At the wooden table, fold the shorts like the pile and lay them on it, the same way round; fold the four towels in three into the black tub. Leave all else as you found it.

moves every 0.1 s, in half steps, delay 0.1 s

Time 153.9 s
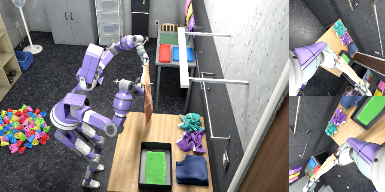C541 R502771591520518596543587475000t516540625i522551626m508550625r488547622e459803518 L508771652499518402453413485000t517458625i522447626m505453625r488453621e439783725

R439512494506498506500e463498452 L438510497495502507500
R436522493507496508500e466514457 L433520497494504510500
R437524495508496509500e471526466 L435524496493504508500
R441532495508496509500e471532471 L441532498493504508500
R449532495507496508500 L450532497494504510500
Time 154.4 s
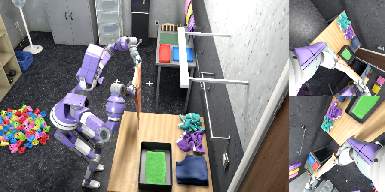C541 R485775590517513598538591481000t516540625i522551626m508550625r488547622e450807508 L491776650496512401459409490000t517458625i522447626m505453625r488453621e429789731

R457538493508494509500 L459538496494504510500
R465540495508496509500 L466540497496504509500
R472546496502498508500 L471546498500504507500
R476554495497498506500 L476554498505502504500
R482560497496498505500 L480560498506500503500
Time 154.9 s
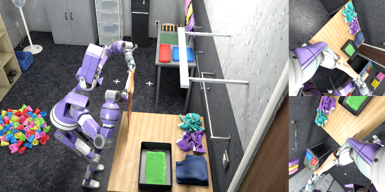C541 R475787589514510599532594486000t516540625i522551626m508550625r488547622e442816502 L481787650492509401466406494000t517458625i522447626m505453625r488453621e421796734

R489562497495500503500 L487562498506500503500
R501560497493500504500 L502560499506500503500
R516554495492498502500 L518554499508500502500
R538546494492500502500 L537546497510500501500
R553542495492500502500 L553542495509500499500
